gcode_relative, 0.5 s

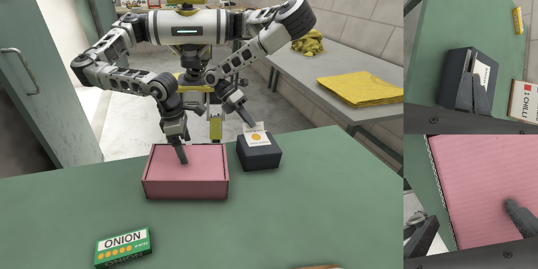R 480 6 95, 5 21 -98, 100 0 5, 101. L 364 229 103, 48 61 -63, 73 12 67, 0. Base. Camera 968 77 537, -78 -3 -62, -2 100 -2

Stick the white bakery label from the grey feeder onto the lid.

T1 G91 G1 X8.1 Y-9.4 Z31.6 A2.2 B0.1 C-0.2 S83.5
T2 G91 G1 X12.3 Y-0.5 Z53.1 A0.0 B0.0 C0.0 S0.1
